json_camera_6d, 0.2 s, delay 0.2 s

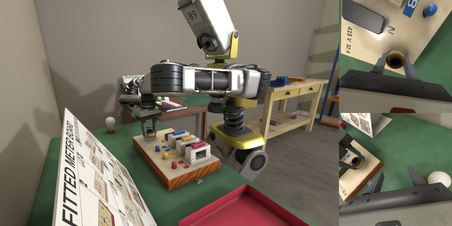R -230 13 875, -12 87 -48, -98 -3 18, 66. L -92 92 771, 2 96 29, -76 20 -62, 46. Base. Camera 1183, -2 -96 -29
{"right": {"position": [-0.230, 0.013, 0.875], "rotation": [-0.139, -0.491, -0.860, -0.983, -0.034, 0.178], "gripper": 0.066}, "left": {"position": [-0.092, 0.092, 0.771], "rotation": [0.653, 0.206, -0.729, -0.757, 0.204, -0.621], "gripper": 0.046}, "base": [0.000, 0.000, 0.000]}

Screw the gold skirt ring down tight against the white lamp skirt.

{"right": {"position": [-0.230, 0.013, 0.875], "rotation": [-0.139, -0.489, -0.861, -0.983, -0.035, 0.179], "gripper": 0.066}, "left": {"position": [-0.092, 0.092, 0.771], "rotation": [0.416, 0.253, -0.873, -0.909, 0.138, -0.393], "gripper": 0.036}, "base": [0.000, 0.000, 0.000]}
